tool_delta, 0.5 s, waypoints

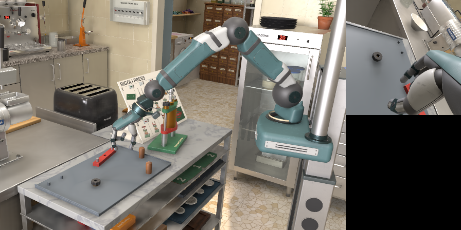R -151 553 1207, 1 100 1, -97 1 -23, 24, tips 15 20 124, 15 74 125, 7 44 74. Base. Camera 670, 2 33 94, 100 -6 0

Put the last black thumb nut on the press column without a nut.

R577604557498500488501t500500500i500500500m500500500 B500500500
